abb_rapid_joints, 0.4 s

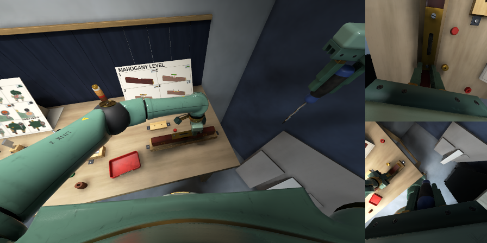R joints 131 77 -101 119 164 -141 -64, 334 -373 432, 0 -2 -100, -30 -95 2, 29. L joints 71 -7 -95 63 98 -92 -168, 431 -85 83, 0 -1 -100, 100 3 0, 21. Torso joints 441. Base. Head -4 54. Camera 108 -5 628, 58 -4 -81, -6 -100 0
T_ROB_R: MoveAbsJ [131.3,76.6,-101.0,118.7,164.2,-140.5,-63.7], vmax, fine, tool0;
T_ROB_R: g_MoveTo 29.3;
T_ROB_L: MoveAbsJ [70.5,-6.7,-95.4,63.1,98.2,-92.2,-167.8], vmax, fine, tool0;
T_ROB_L: g_MoveTo 20.6;
Set_torso [440.8];
Set_base [0.0,0.0,0.0];
Set_head [-3.6,54.4];

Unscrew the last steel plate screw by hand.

T_ROB_R: MoveAbsJ [131.3,76.6,-101.0,118.7,164.2,-140.5,-63.6], vmax, fine, tool0;
T_ROB_R: g_MoveTo 0.0;
T_ROB_L: MoveAbsJ [70.5,-6.9,-95.1,62.1,98.3,-92.1,-168.7], vmax, fine, tool0;
T_ROB_L: g_MoveTo 0.0;
Set_head [-3.7,54.4];
